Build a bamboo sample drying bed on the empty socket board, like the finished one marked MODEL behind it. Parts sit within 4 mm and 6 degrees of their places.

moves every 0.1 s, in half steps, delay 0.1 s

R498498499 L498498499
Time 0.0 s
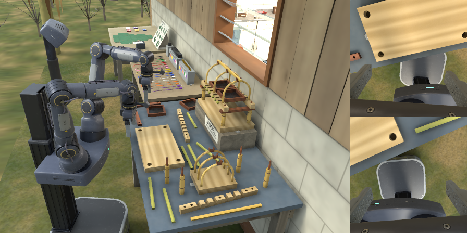C530 R444703566500600500492500400110e380632523 L460690635500600500492500400110e390633670

R498494499 L498494499
R498480499e500482500 L498480499e500482500
R497464501e500464500 L497464501e500464500
R497452501e500454500 L497450501e500454500
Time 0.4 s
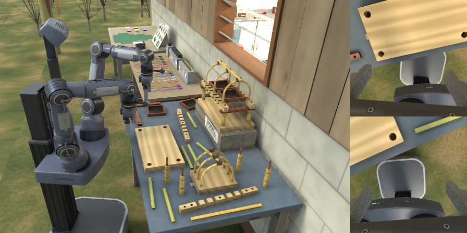C530 R445700565500600500492500400110e380631523 L461687635500600500492500400110e390631670

R497446501e500456500 L497446501e500456500
R498450499e500458500 L498450499e500458500
R498456499e500460500 L496458498e500460500
R498462499e500460500 L498462499e500460500
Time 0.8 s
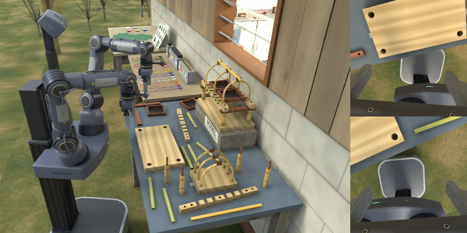C530 R444690565500600500492500400110e380621523 L461677635500600500492500400110e390622670

R497472501e502458501 L498472499e500458500
hold
hold
L497498501
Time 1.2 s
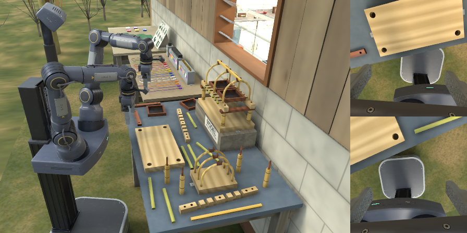C530 R444686566500600500492500400110e380614523 L460672635500600500492500400110e390614669

R498496499
hold
B500499501
B502495507
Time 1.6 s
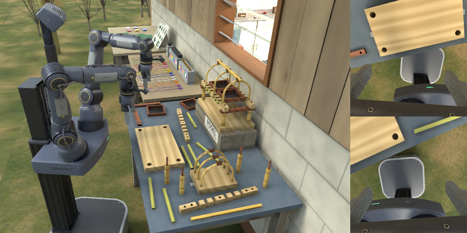C530 R444685566500600500492500400110e380614523 L460672635500600500492500400110e390615670

B505489518
B509482529
L500500496 B512476539
B516469549
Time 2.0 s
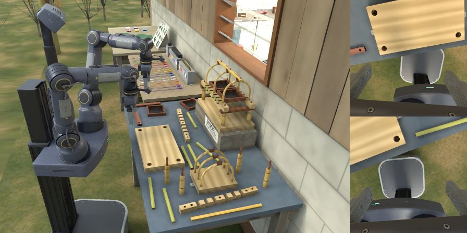C530 R448685566500600500499500400110e385614520 L460672636500600500498500400110e388615667

B519463559
B521459567
B523457571
B525454576
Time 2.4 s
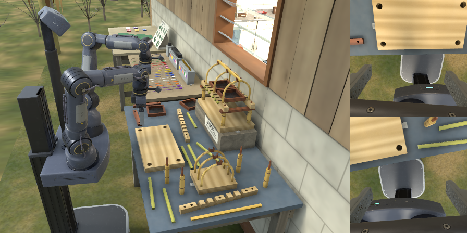C530 R460685566500600500516500401110e404614511 L459672638500600500516500401110e383615656

B526451579
B527450582
B526452579
B526451580
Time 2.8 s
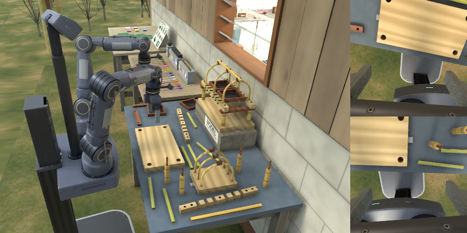C530 R475685570500600500539500408110e433614504 L457672639500600500539500408110e379615640

B525453576
B523457569
B521461565
B517467555
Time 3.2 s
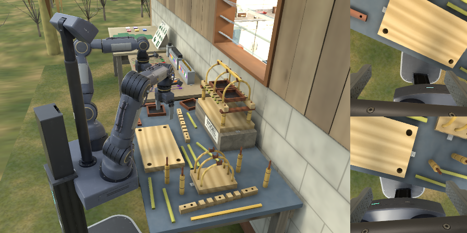C530 R488685577500600500558500419110e462614503 L456672641500600500558500419110e379615624

B514472546
B511477536
B508484525
B504491514
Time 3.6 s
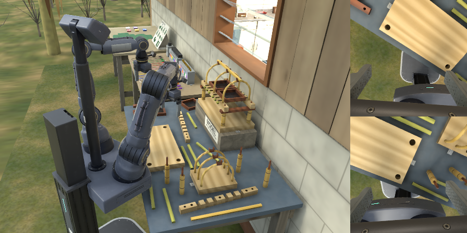C530 R494685583500600500568500427110e480614506 L454672642500600500568500427110e380615614

hold
hold
hold
hold
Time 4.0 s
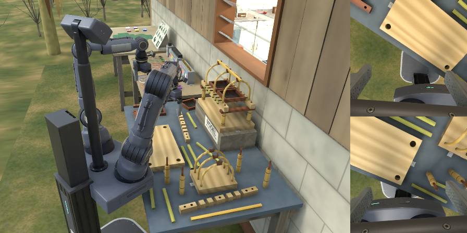C530 R494685584500600500569500428110e483614507 L453672642500600500569500428110e381615612

hold
hold
hold
R517494488 L506510478500506500500
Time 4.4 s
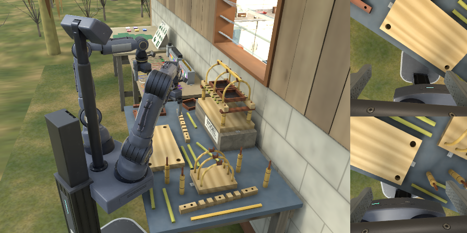C530 R495685584500600500569500428110e483614507 L454672642500600500569500428110e381615612

R541490475 L514524456500512500500
R565484460 L525536432500518500500
R578482453 L529544419500522500500
R587484448 L532550409500524500500
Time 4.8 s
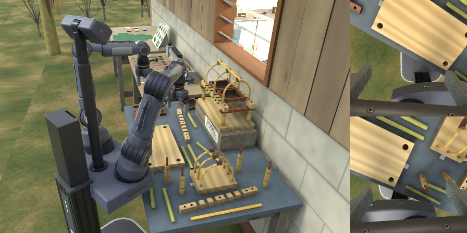C530 R505683578500600500569500428110e483614504 L458678632500600500562500421110e382614612

R582490453 L534550410500524500500
R566500463 L535550408500524500500
R543508474 L534550410500526500500
R520508485 L532550409499526497500
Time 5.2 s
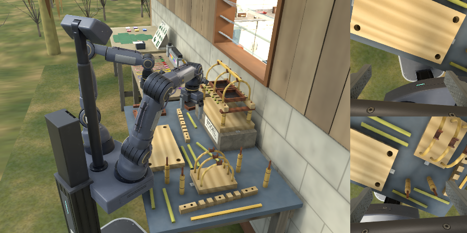C530 R521682569499600500569500428110e483615501 L465689613499600500547501412110e388614612

L531550411499524497500
L531552411498524499500
L531552411500524500500
L532552413500524500500
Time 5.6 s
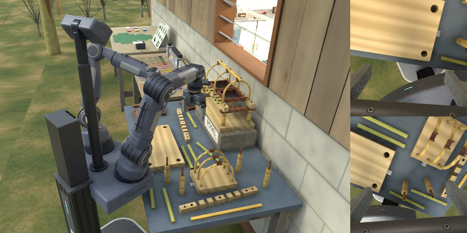C530 R522683568500600500569500428110e483615501 L473701594500600500529500404110e399615611

L531552415498524499500
L530556413498524499500
L530558413499524497500
L531562415501524498500
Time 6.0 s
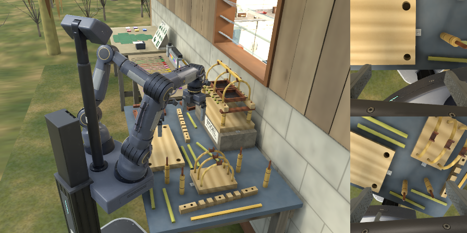C530 R522683568500600500569500428110e483615501 L480712576500600500512500401110e415617607

L530564417500522500500
L528566422498520499500
L526572426498522499500
L524576436499520497500
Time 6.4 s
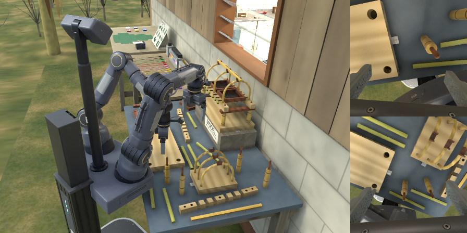C530 R522683568500600500569500428110e483615501 L486727558500600500496500400110e432624599

L520580443499516497500
L512570461500510500500
L504552482
L500528496
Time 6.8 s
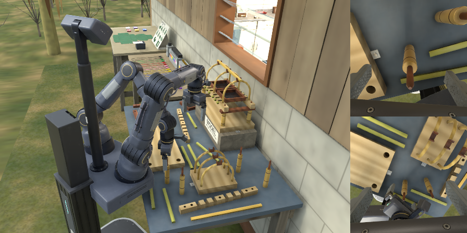C530 R523683568500600500569500428110e483615501 L491742548499600500486500401110e446633590

L497506501499500497500
hold
hold
hold
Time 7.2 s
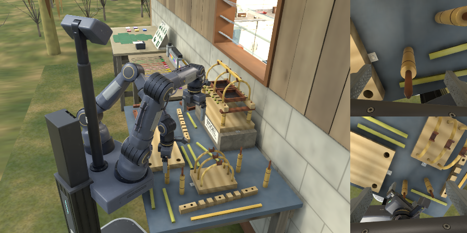C530 R522683568500600500569500428110e483615501 L491745548500600500485500401110e447634588

hold
R496498500 L496498500
R493496501
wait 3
L497512501500500500460
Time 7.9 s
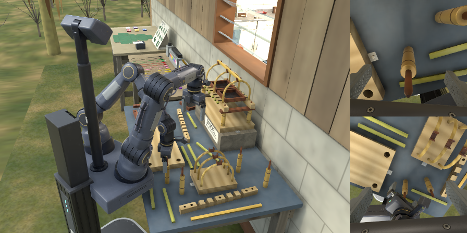C530 R522683568500600500569500428110e483615501 L490745548500600500486500401110e447634588

L497524501500500500460
L498530499500500500460
L498528499
L497518501
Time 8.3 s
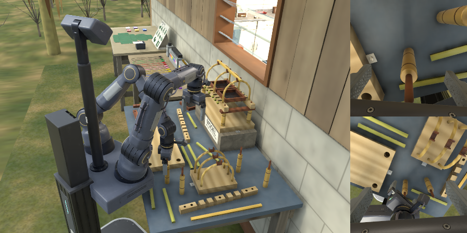C530 R522683568500600500569500428110e483615501 L491749548500600500486500401110e449636587

L496506500500500500460
L496500500500500500461
L498498499500500500460
L498498499500500500460
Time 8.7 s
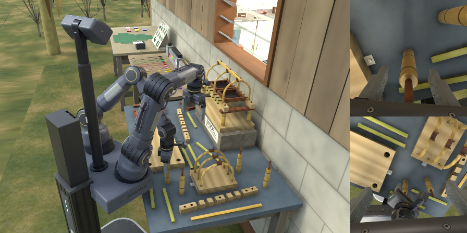C530 R522683568500600500569500428110e483615501 L490751548500600500485500401053e450637587

L497498501500500500462
hold
hold
hold
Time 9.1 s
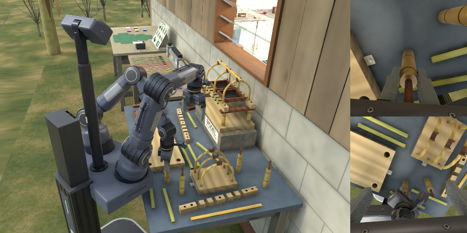C530 R522683568500600500569500428110e483615501 L490751548500600500485500401024e450637587

R519510493501504498500 L497474501
R542524487504508497500 L497450507
R567538481505510494500 L497434534
R582548477506512492500 L496432565
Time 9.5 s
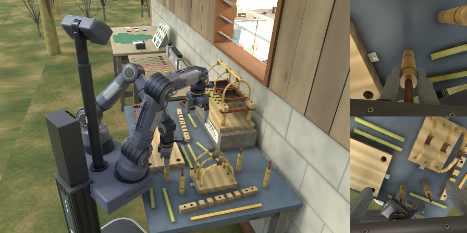C530 R528686566501600502566501425110e484615501 L490745549500600500485500401024e448635588

R590552474506514492500 L493446590
R592550473506516492500 L492462602
R592550473504516491500 L492476607
R591550472504516491500 L492482607
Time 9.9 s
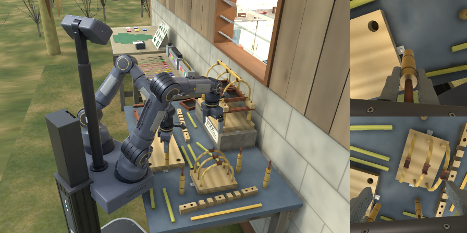C530 R548697561507600505558500419110e489616505 L489734569500600500485500401024e438628601

R591550472504514491500 L492488607e466498563
R592550473504514491500 L491492608
R592552473504516491500 L492496611
R592552473504516491500 L492498611
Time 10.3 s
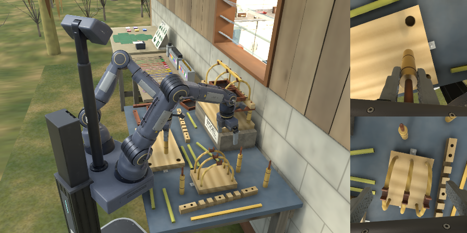C530 R568709555513599507549500413110e498620511 L488732592500600500485500401024e430627615

R592552473504514491500 L493500609
R592554473504514491500 L493500609
R590554474504514491500 L492502607
R590556474502514490500 L492504611
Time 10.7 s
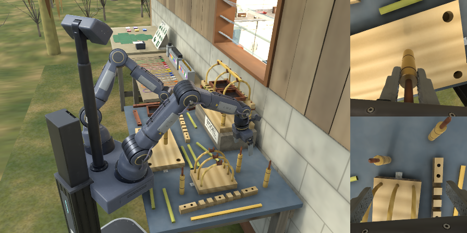C530 R589721550519598508539500408110e510628516 L487733615500600500485500401024e424629624

R589556476502514490500 L493504609
R588558477502514490500 L493504609
R585562478504514491500 L493504609
R577562481502512490500 L492506607
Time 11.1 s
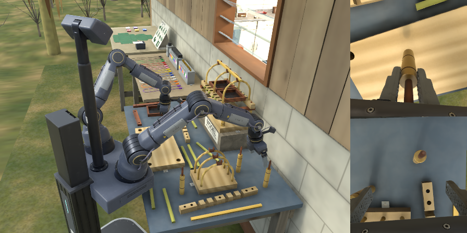C530 R608734545526596508530500405110e523641519 L486734638500600500485500401024e420632633

R557556487501508494500 L491508608
R536542495502504496500 L492508611
R516522499 L493512609
L493514599
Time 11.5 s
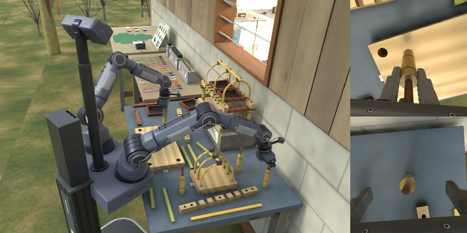C530 R619745542530595507525500403110e532655521 L484736662500600500485500401024e418638641

L493522576
L494524546
L497516521
hold
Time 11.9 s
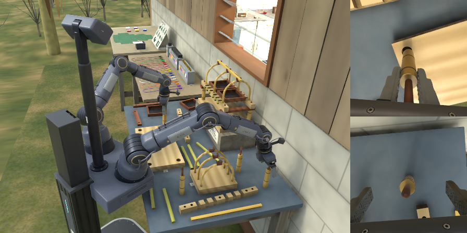C530 R620745542530595508525500403110e532656521 L483740676500600500485500401024e419645647

hold
hold
hold
L498500499
L498502499
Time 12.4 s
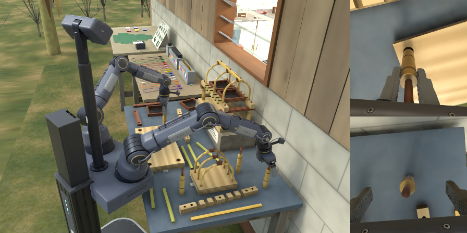C530 R620745542530595508525500403110e532656521 L484740676500600500485500401024e419646647

L498506499
L498510499
L498510499
L498510499
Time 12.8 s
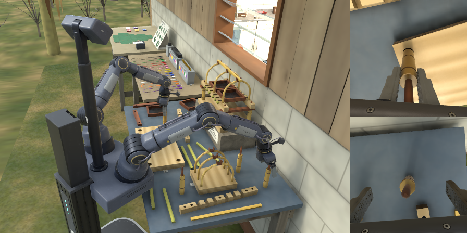C530 R620745542530595508525500403110e532656521 L484742676500600500486500401024e420647647

L497510501
L497510501
L497510501
L498510499
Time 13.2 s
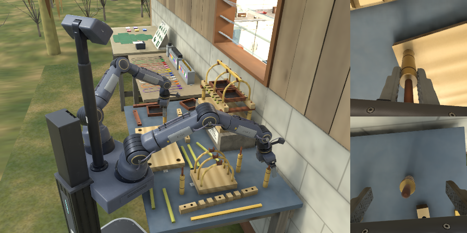C530 R620745542530595508525500403110e532656521 L484745676500600500485500401024e421648648

L496510498
L496510498
L498512499
L498510499498502499500
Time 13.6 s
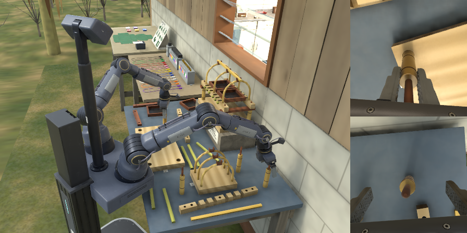C530 R620745542530595508525500403110e532656521 L484747676500600500486500401024e421649648

L497510501
L497510501
L498510499
hold
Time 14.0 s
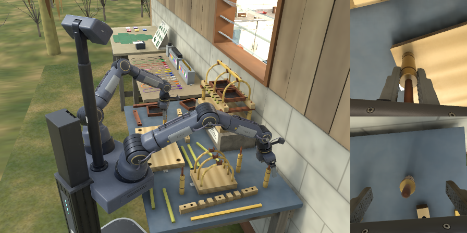C530 R620745542530595508525500403110e532656521 L484750676500600499485499401024e422650649

hold
R503510504500502500460 L498502499500500500517
R506522505498502499460
R509528504498500499460 L498500499
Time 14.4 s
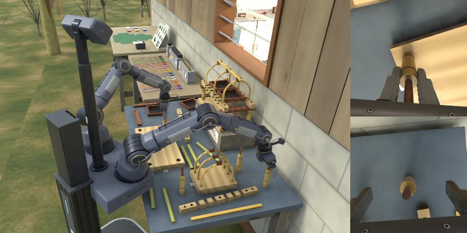C530 R620747543530595507524500403110e533657521 L484750676500600500485500401024e422651649

R507524503
R502516501
R498504499500500500460
R496498498500500500461 L496498500
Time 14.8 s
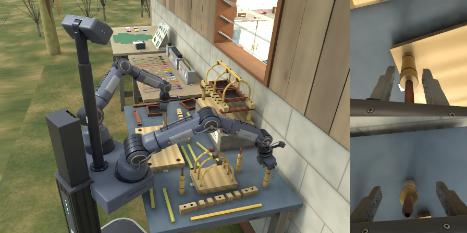C530 R622751543530595507524499403074e535661523 L484750676500600500485499401041e422651649

R497498501500500500460
R497496501501500498460
R497496501501500498460
R498496499500500500460
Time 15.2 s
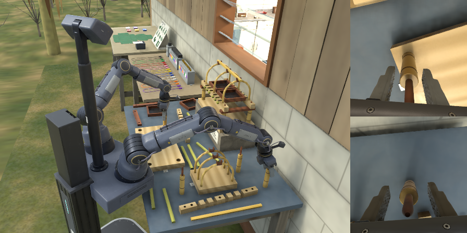C530 R622751543531595507524499403049e535661523 L484750676500600500485500401041e422651649

R498498499500500500460
R496498498500500500470
hold
hold
hold
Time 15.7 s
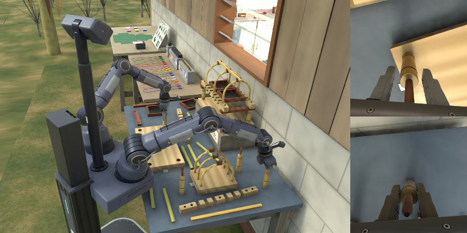C530 R622751543530595507524500403023e535661522 L484750676500600500485500401041e422651649

hold
R497476501 L498474499
R495448502 L498448499
R488416503 L497418496
R477400507500502500500 L495402491
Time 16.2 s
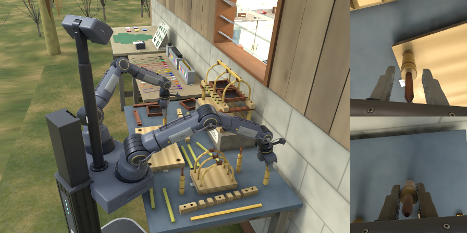C530 R621744543530595507524499403023e533659522 L484743676500600500485500401041e421648648

R463396513500504500500 L494398475e474456476
R449406518500506500500 L490414455e471456473
R435414525500506500500 L485452429e474458470
R424424526499508502500 L481498409500500500500
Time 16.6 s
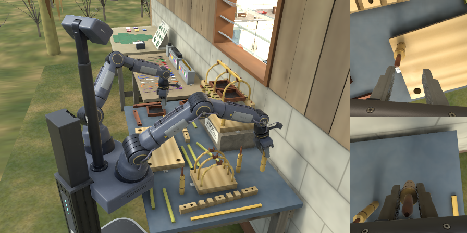C530 R613724546531595506521500402023e525644522 L483724669500600500485500401041e415638643

R415434531500508500500 L481534405
R409442534500508500500 L482550412
R409454534499508502500 L487548439
R405460537501510503500 L491540463501500498500
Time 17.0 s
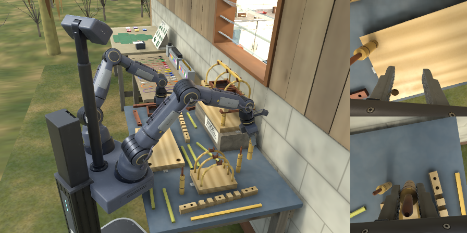C530 R595711553531595504515500401023e510629521 L479731650500600500485500401041e412632637

R402464538500510500500 L495524482
R401468537500510500500 L496508494
R399472536500510500500
R398476538500510500500
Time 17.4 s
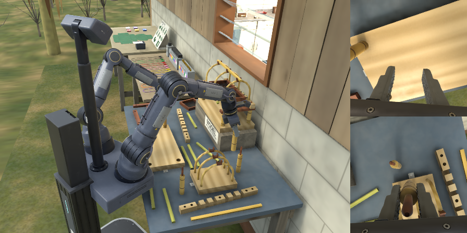C530 R575704561531595502508500400023e497620519 L479735647501600501485501401041e414632637

R397482540499510502500
R398486538501510503500
R396490537502510501500
R396494537500510500500
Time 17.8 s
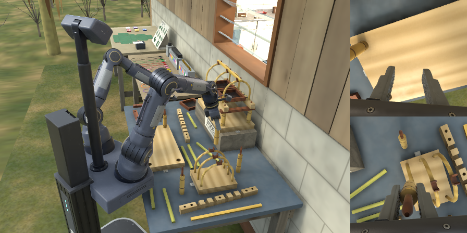C530 R553700569531595500501500400023e487615515 L479735647501600500485500401041e414633637

R398504538500510500500
R400512539500510500500
R403524536499510502500
R406534535501508503500
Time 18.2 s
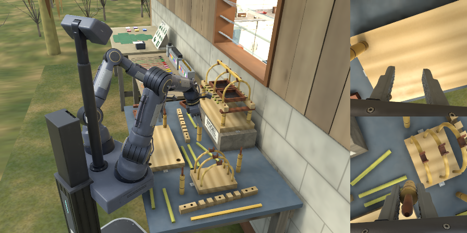C530 R532702577532595498493500400023e482613514 L479735647501600500485501401041e414633637

R411552533502508501500
R420566529500508500500
R433582524500506500500
R449590518502504501500
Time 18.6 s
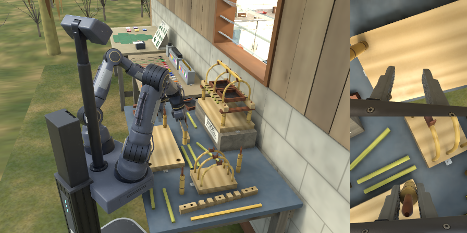C530 R514714584531595496487500401023e479613523 L479735647501600500485501401041e414633637

R464598510502504501500
R478598505
R488580501
R496556500
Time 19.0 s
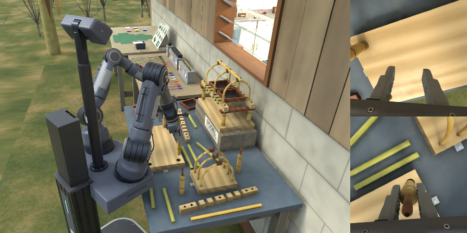C530 R507735587531595495485500401023e478617540 L479735647501600500485501401041e414633637

R498528499
hold
hold
hold
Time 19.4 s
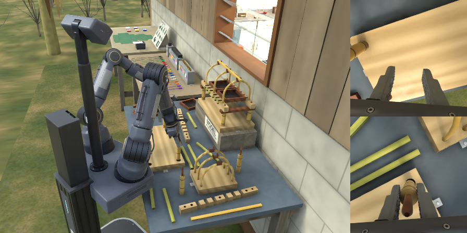C530 R507740587531595496485500401023e477620547 L479735647501600500485501401041e414633637

hold
hold
R501498498 L501498498
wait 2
L499500497
hold
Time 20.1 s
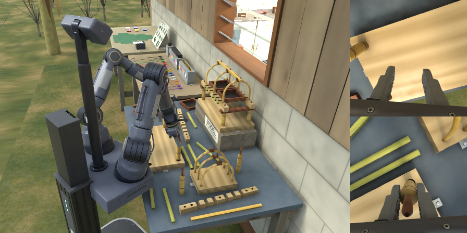C530 R507740587531595496485500401023e478620546 L479735647501600500485500401041e414633637

R499500497
R500502496 L499498497
R500506496498500499500
R500510496
R499510497
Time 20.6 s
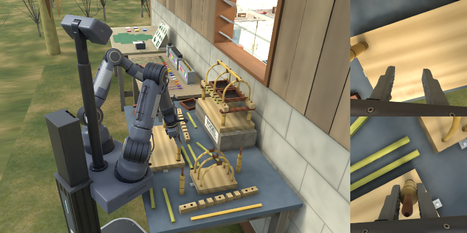C530 R507741586531595495485500401023e478620547 L479735647501600500485501401041e414633637

R499510497
R498510499
R498510499
R499510497
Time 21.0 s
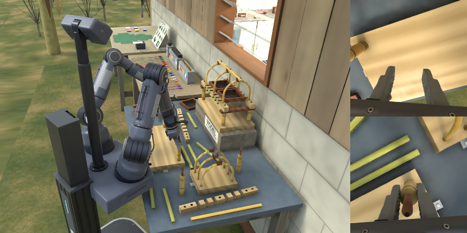C530 R507744586531595495485500401023e477621550 L479735647501600500485500401041e414633637

R499510497
R498510499
R498510499
R499510497
